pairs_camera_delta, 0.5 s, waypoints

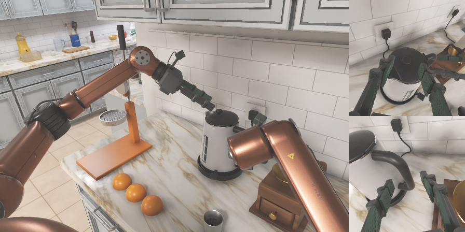R 236 109 767, 30 15 94, 94 10 -32, 60. L 113 -51 845, 83 49 27, 2 47 -88, 55. Camera 1545, -7 -88 -46

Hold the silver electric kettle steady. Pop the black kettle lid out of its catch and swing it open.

R: position x=+14 y=+6 z=+41 rotation rx=-0.2 ry=+0.0 rz=+0.1 grip=-16 | L: position x=+37 y=+24 z=+14 rotation rx=-0.5 ry=-0.2 rz=-0.3 grip=-11
